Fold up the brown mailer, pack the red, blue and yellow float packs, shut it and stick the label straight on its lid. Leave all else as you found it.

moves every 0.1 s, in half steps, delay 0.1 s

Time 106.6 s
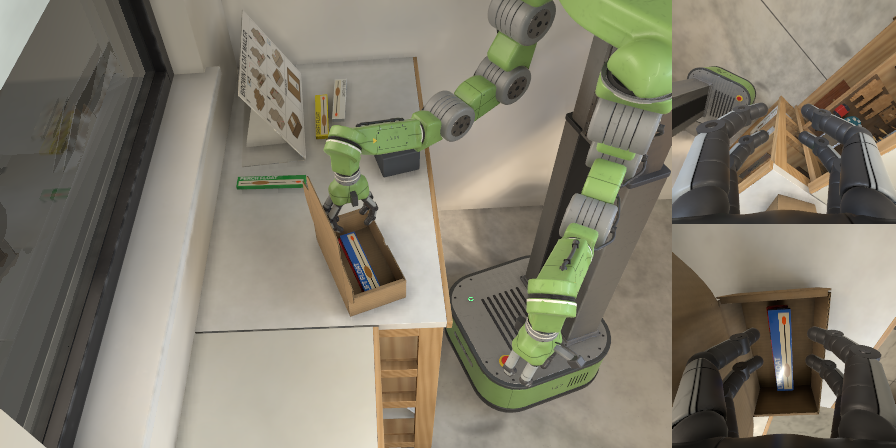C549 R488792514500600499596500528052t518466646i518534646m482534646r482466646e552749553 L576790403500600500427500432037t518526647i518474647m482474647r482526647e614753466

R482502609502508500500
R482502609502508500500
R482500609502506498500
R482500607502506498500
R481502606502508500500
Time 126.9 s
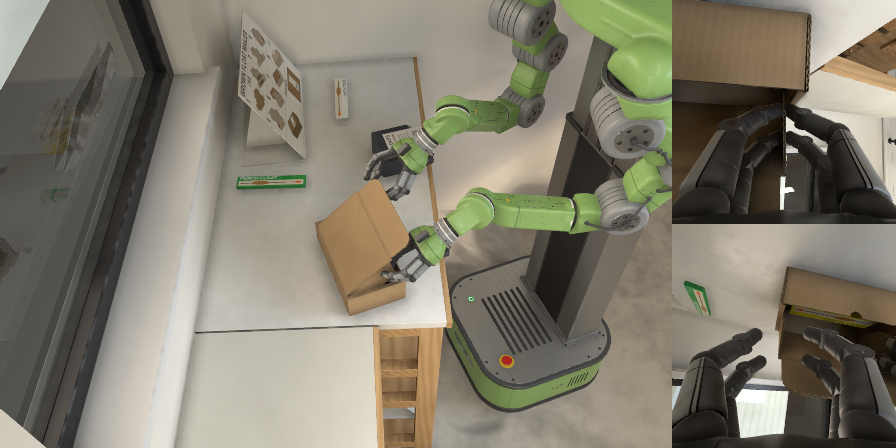C549 R508782527428564474548520415045t518469647i518530647m482529647r482470646e606776588 L509794468419550471536504407000t518506646i518493646m482495647r482508646e637763483

R530468489544460514500
R525472484544462514500
R518474477544462516500
R511476472541462518500
R510478467541460518500
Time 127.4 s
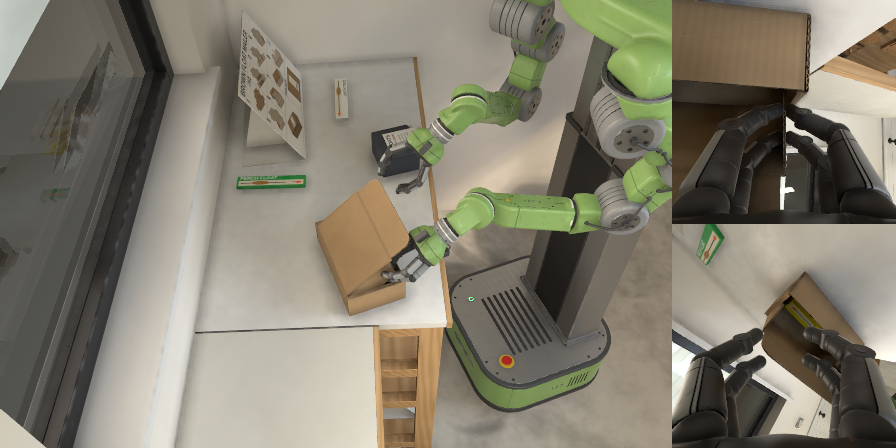C549 R516773523428565475569560459045t518469647i518530647m482530647r482470646e602772588 L509794468419550471536504407000t518506646i518493646m482495647r482508646e637763483

R508478465541460518500
R504484458541462522500
R500490453538464523500
R498494457531472522500
R496500465521480516500
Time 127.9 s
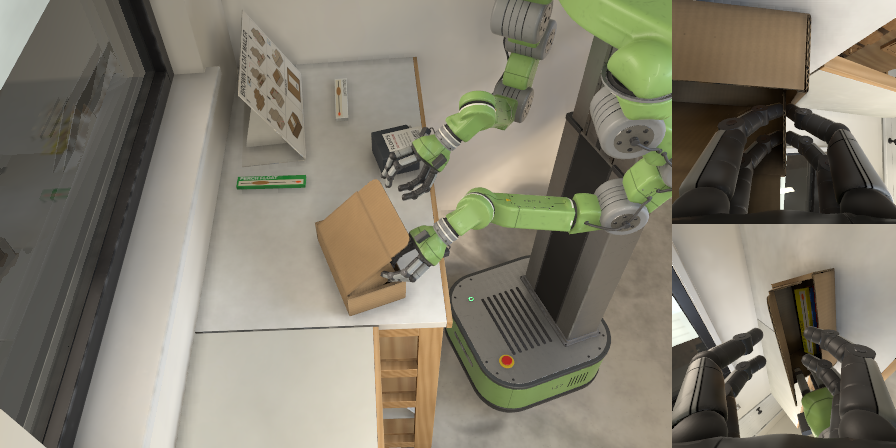C549 R517768511425561474561579510045t518469647i518530647m482530647r482470646e597771584 L509794468419550471536504407000t518506646i518493646m482495647r482508646e637763483

R498500479510488510500
hold
R502500502
hold
hold
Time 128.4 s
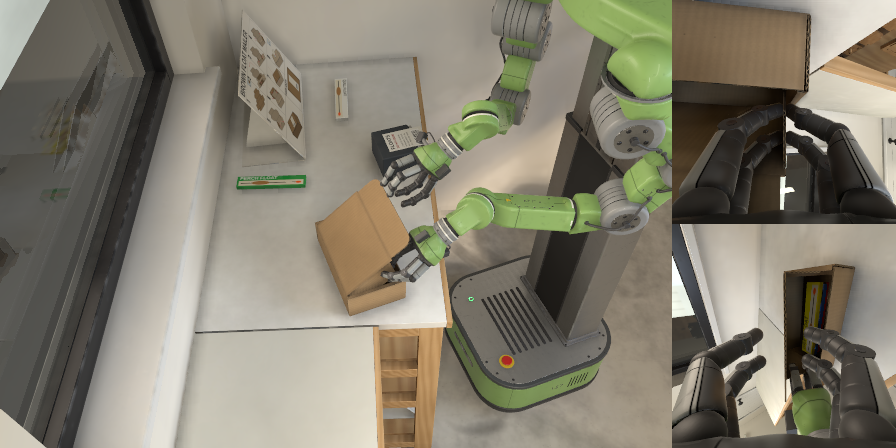C549 R517769508423558473555581520045t518469647i518530647m482530647r482470646e596771583 L509794468419550471536504407000t518506646i518493646m482495647r482508646e637763483

hold
R500500500
R498502500
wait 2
Li500523487m500524487r500477488
hold
R494506497500502502500t500505500i500495500m500494500r500504501
